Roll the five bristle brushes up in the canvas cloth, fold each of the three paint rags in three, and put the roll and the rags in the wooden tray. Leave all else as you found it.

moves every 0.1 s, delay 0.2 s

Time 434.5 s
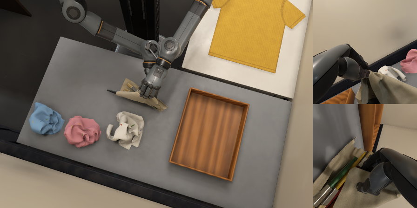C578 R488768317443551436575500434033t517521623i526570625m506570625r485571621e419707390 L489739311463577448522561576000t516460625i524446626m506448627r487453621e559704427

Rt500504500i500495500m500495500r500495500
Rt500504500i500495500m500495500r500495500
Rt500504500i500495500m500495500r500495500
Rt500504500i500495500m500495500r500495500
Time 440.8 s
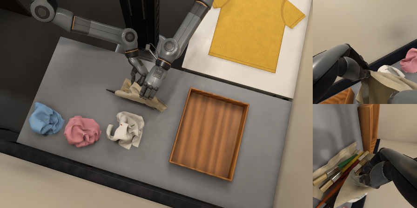C578 R477762328464560429589501455000t516538624i524549624m506549625r487547621e390704389 L489740310463578449522561576000t516460625i524446626m506448627r487453621e560704425

R485492499505491498500 L500505497502500499500
R485491499504491498500 L499505497
R485492499504491498500 L499504497502500500500
R485493497504491498500e479477495 L498504497502500499500
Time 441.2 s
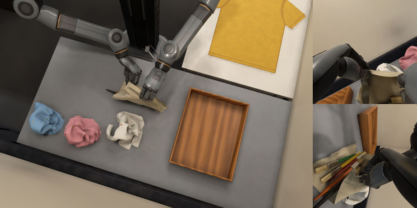C578 R471759328474565429594501466000t516538624i524549624m506549625r487547621e378697388 L488742309464579451523558578000t516460625i524446626m506448627r487453621e565702419

R486493495505491499500e481476494 L499504495503499499500
R487494492506491499500e484477494 L498505492504500499500
R487496490506491499500 L498506491504500499500
R486497488506491499500 L497506490504500498500
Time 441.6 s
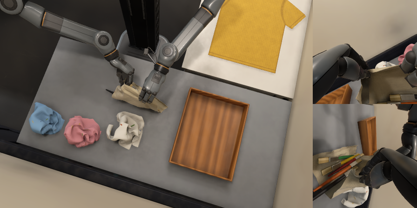C578 R465756327487571431598500482000t516538624i524549624m506549626r487550622e369688386 L487744307465582454523555580000t517460625i524446626m506448627r487453621e568701413

R486497487506491500500r501494497 L497506490505500498500
R486496486506491500500 L498506489505499498500
R486497485506492499500 L498506488505499498500
R487498485506493499500 L498506488505500498500
